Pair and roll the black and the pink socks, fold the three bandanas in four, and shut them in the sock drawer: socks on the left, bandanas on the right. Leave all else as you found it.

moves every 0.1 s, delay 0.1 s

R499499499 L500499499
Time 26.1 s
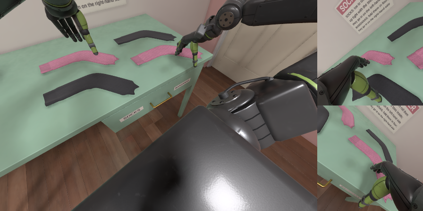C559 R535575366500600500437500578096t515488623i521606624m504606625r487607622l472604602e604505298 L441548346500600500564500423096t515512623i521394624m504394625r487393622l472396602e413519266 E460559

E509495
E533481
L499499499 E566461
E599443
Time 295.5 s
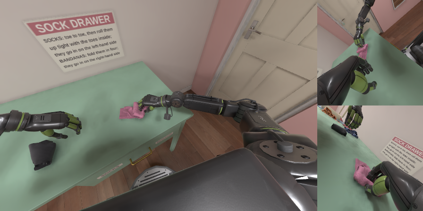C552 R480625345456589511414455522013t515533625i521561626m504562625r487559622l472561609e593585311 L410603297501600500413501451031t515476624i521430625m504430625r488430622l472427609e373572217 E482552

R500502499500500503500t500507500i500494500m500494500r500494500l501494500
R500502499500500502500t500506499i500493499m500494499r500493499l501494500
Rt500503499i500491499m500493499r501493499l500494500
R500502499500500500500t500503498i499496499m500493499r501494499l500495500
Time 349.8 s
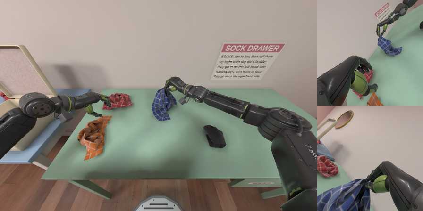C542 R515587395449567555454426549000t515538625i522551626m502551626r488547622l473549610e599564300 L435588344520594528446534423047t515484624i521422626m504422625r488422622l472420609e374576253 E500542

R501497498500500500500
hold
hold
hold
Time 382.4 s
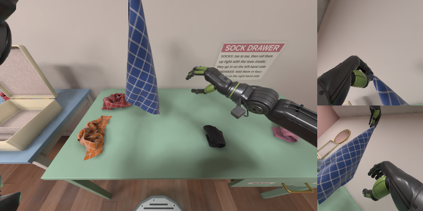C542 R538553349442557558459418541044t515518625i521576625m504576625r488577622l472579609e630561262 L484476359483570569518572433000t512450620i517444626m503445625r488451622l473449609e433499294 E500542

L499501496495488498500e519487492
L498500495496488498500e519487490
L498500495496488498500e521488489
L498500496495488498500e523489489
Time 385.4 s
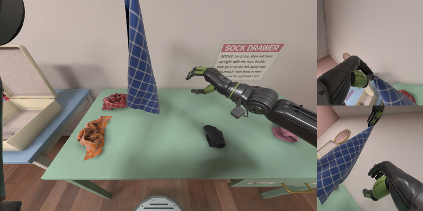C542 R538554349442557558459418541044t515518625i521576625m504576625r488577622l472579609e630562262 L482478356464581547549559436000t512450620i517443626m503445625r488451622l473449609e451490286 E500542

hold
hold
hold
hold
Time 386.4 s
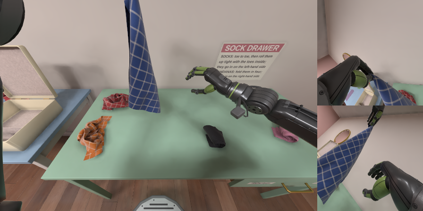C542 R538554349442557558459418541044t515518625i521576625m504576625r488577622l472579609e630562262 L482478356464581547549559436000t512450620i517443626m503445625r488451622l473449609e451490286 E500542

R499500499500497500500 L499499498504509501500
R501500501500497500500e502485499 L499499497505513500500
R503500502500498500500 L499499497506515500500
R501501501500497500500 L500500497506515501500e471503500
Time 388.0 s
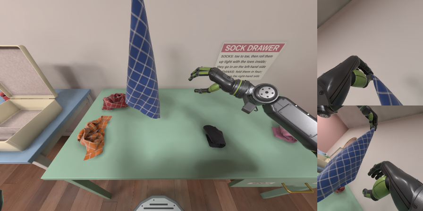C542 R542555351432557547453418532044t515518625i521576625m504576625r488577622l472579609e627572264 L486478356512559580495581442000t512450620i517444626m504445625r488451622l473449609e410504288 E500542

R501501502500496500500 L500500497505515499500
R501501502500496500500 L501500496504515498500
R502501502500496500500e497502505 L502500494504515497500
R503502502500496500500 L502500492504515496500
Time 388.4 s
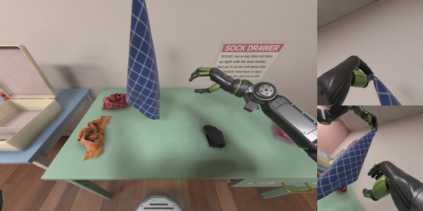C542 R543556352429557542451418529044t515518625i521576625m504576625r488577622l472579609e625575266 L488478355532551580482586452000t512451620i517444626m504445626r488451622l473449609e402512288 E500542

R502502502500496500500 L501500491504515496500
R501502502500495500500 L501499492504515496500
R501501503500495499500 L502500493504515496500e489513497
R501501503500496500500 L502500493504515496500
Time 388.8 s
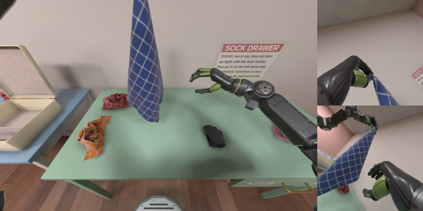C542 R544558353426557537449418526044t515518625i521576625m504576625r488577622l472579609e623576269 L490478352552544573477590462000t512451620i517444625m504444626r488451622l473449609e396520288 E500542

R502502502500496500500 L502500493504516497500
R502502502500496500500 L502500493504516497500
R502501503501496500500 L503500493504515496500
R501502503500495500500 L503500493504515496500
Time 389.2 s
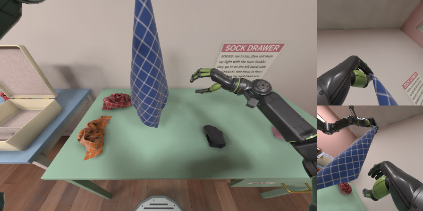C542 R545559354424557532448418523044t515518625i521576625m504576625r488577622l472579609e621578272 L492478349570537561474593473000t512451620i517444625m504444626r488451622l473449609e393524286 E500542

R501502503500495500500 L502500493503514497500
R501501502500496500500 L502499494503512497500
R501501502500497500500 L503499493503512497500
R501502503500496499500 L504500493503514496500
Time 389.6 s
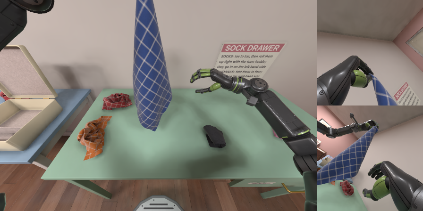C542 R546560356422557527446418519044t515518625i521576625m504576625r488577622l472579609e618579275 L493478346583530547475595483000t512451620i517444625m504444626r488451622l473449609e392528288 E500542

R501503503500495499500 L504500492503515496500t507478488
R501503504500495500500 L504500490502516496500
R501502503500495500500 L505499489501516496500
R501501503500495500500 L505500489500516497500
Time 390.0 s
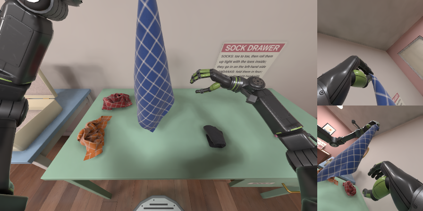C542 R546561357421557522445418516044t515518625i521576625m504576625r488577622l472579609e615579279 L495478343592525532477597491000t511451620i517444625m504444626r488451622l473449609e401544299 E500542

R501501503500495500500 L505500488500516497500
R500502504500495500500 L505500489500516496500
R500503504500495500500 L505500490500515496500
R500502504500495500500 L505499490500515496500
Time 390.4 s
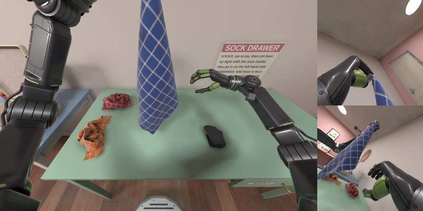C542 R547563359419557515444418511044t515518625i521576625m504576625r488577622l472579609e612579283 L498478337598519506481598497000t511451620i517445625m504444626r488451622l473449609e412553306 E500542

R499502504501495500500 L505499489500516496500
R500502503501495500500 L505500488500516497500
R500503503500495499500 L505499489500516497500
R500502504500495499500 L505499489500516496500e531505508
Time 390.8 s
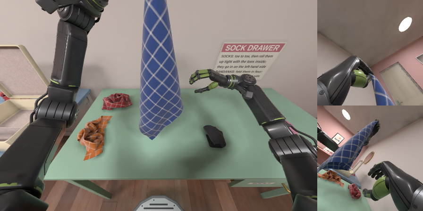C542 R547565361418557509444418506044t515518625i521576625m504576625r488577622l472579609e607578288 L500478332598513483486599500000t511451620i517445625m504444626r488451622l473449609e423557310 E500542

R499501503500496500500 L505500491500513497500
R499500502500497500500 L503500493500509498500
R499500500 L501499495500506498500
hold
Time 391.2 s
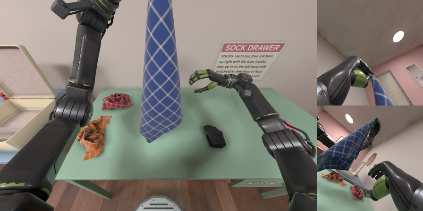C542 R547566363418557504443418503044t515518625i521576625m504576625r488577622l472579609e603577292 L503479328593509464491600502000t511451620i517445625m504444626r488451622l473449609e433559312 E500542

L499499498
hold
hold
hold
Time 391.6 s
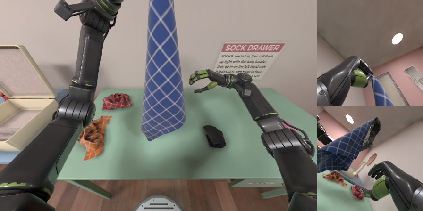C542 R547566363418557504443418502044t515518625i521576625m504576625r488577622l472579609e603577292 L503478327592508462492600503000t510451620i517445625m504444626r488451622l473449609e435559312 E500542

hold
hold
hold
hold
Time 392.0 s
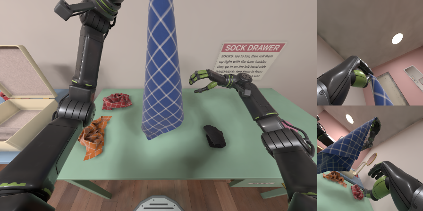C542 R547566363418557504443418503044t515518625i521576625m504576625r488577622l472579609e603577292 L503478327592508462492600502000t510451620i517445625m504444626r488451622l473449609e434559312 E500542

hold
hold
hold
hold
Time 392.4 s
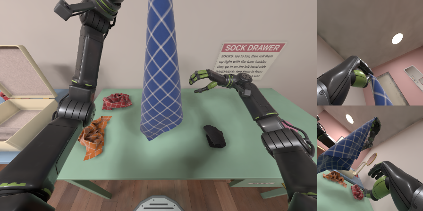C542 R547566363418557504443418503044t515518625i521576625m504576625r488577622l472579609e603577292 L503478327592508462492600502000t510451620i517445625m504444626r488451622l473449609e434559312 E500542

hold
hold
hold
hold
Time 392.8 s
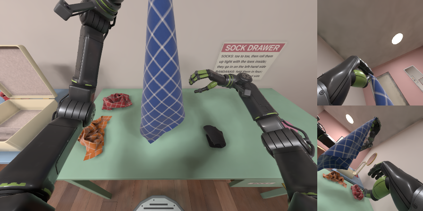C542 R547566363418557504443418503044t515518625i521576625m504576625r488577622l472579609e603577292 L503478327592508462492600502000t510451620i517445625m504444626r488451622l473449609e434559312 E500542

hold
hold
hold
hold
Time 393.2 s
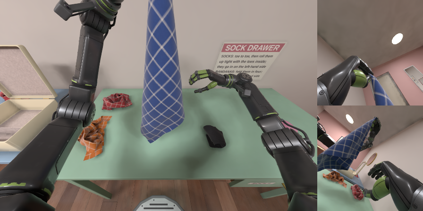C542 R547566363418557504443418503044t515518625i521576625m504576625r488577622l472579609e603577292 L503478327592508462492600502000t510451620i517445625m504444626r488451622l473449609e434559312 E500542

hold
hold
hold
hold
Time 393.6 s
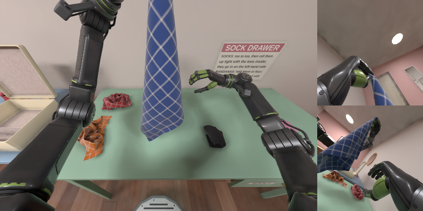C542 R547566363418557504443418503044t515518625i521576625m504576625r488577622l472579609e603577292 L503478327592508462492600502000t510451620i517445625m504444626r488451622l473449609e434559312 E500542

hold
hold
hold
hold
